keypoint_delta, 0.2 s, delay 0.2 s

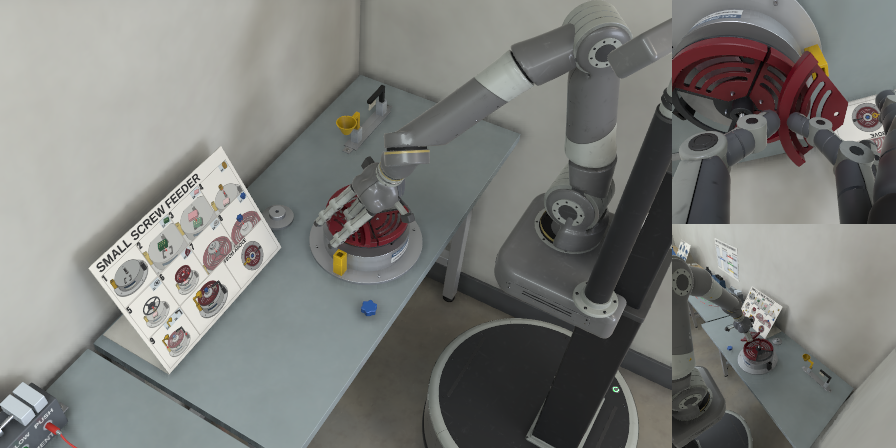R 59 1250 1173, -29 93 23, -79 -9 -60, 6, tips 0 -16 175, 30 98 175, 0 13 177, -30 97 176. Base. Camera 1415, 0 74 68, 100 0 0

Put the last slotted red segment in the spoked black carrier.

R517489578505508465520509468t500511496i500496502m500483493r500498501 B500500500
